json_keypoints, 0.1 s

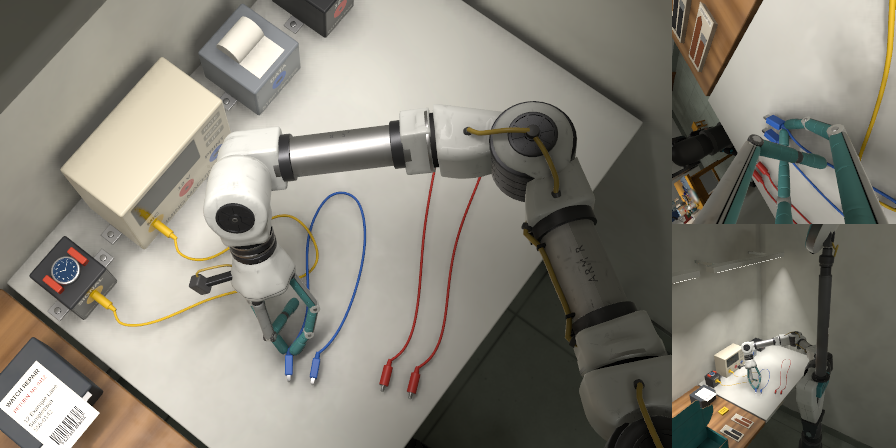R 477 -126 863, -42 31 -85, 25 -87 -43, 34, tips 0 54 154, 8 3 199, -6 4 199. Base. Camera 289 23 2263, 16 -23 -96, -82 -57 0
{"arm": {"points": [527.6, -162.9, 965.7, 470.2, -103.0, 875.1, 483.5, -149.3, 851.8], "thumb": [0.0, 53.7, 154.4], "index": [7.9, 3.0, 199.3], "middle": [-6.2, 3.8, 199.4]}, "base": [0.0, 0.0, 0.000]}

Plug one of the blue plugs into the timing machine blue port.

{"arm": {"points": [527.4, -163.0, 983.7, 470.0, -103.1, 893.0, 483.2, -149.3, 869.8], "thumb": [0.0, 53.1, 154.8], "index": [-6.3, 2.5, 194.4], "middle": [8.8, 0.4, 193.5]}, "base": [0.0, 0.1, 0.000]}
